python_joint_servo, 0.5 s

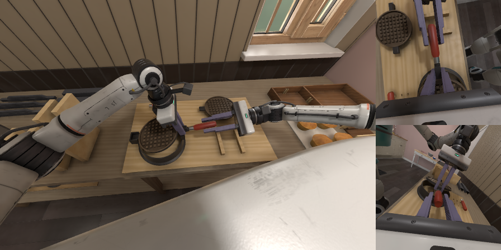R joints 46 80 -83 106 -5 45 -141, 393 -186 127, 24 94 -23, 94 -17 31, 34. L joints 67 6 -70 88 -106 91 -29, 417 -93 110, -7 -28 -96, -97 25 0, 18. Torso joints 375. Base. Head -19 54. Camera 140 -24 534, 56 -19 -81, -32 -95 0
right.servo_j([0.806, 1.394, -1.443, 1.851, -0.081, 0.781, -2.460])
right.gripper.move(0.034)
left.servo_j([1.175, 0.101, -1.216, 1.529, -1.848, 1.591, -0.502])
left.gripper.move(0.018)
torso.move(0.375)
base.move(0.000, 0.000, 0.000)
head.move(-0.330, 0.943)

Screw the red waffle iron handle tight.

right.servo_j([0.802, 1.395, -1.433, 1.855, -0.096, 0.775, -2.295])
right.gripper.move(0.017)
left.servo_j([1.174, 0.106, -1.210, 1.532, -1.842, 1.590, -0.501])
left.gripper.move(0.000)
